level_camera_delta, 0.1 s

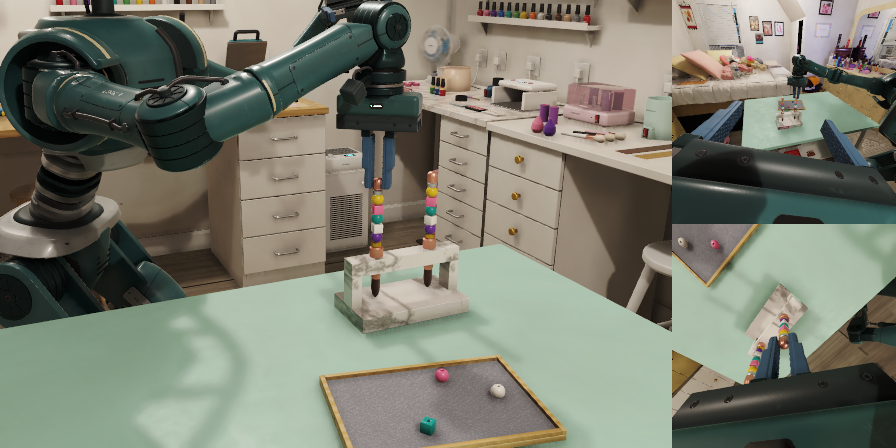R 60 259 966, 0 100 0, -97 0 25, 14. L 50 48 1511, 16 10 -98, -97 22 -14, 110. Base. Camera 470, 0 32 95, 100 0 0

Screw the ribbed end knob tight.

R500502499500548500495 L500500500 B500500500
